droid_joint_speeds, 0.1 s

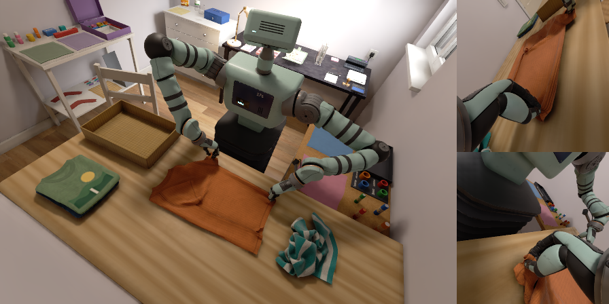R joints 124 42 -137 121 5 25 53, 314 -58 36, -1 2 -100, -49 87 2, 0, tips 12 36 102, 17 46 104, 4 46 104. L joints 2 82 -9 136 84 -58 26, 349 275 31, 0 0 -100, -77 64 0, 0, tips 13 -38 102, 17 -44 104, 4 -46 104. Torso joints 266. Base. Camera 873 245 794, -62 -24 -75, -49 86 12

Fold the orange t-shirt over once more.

[0.19, 0.09, -0.04, 0.25, 0.11, -0.16, 0.14, 1.00, 0.000, 0.000, 0.000, 0.000, 0.000, 0.000, 0.000, 0.000, 0.000, -0.01, 0.00, 0.01, 0.00, 0.00, 0.01, 0.00, 1.00, 0.000, 0.000, 0.000, 0.000, 0.000, 0.000, 0.000, 0.000, 0.000, 0.000, 0.000, 0.000, 0.00]
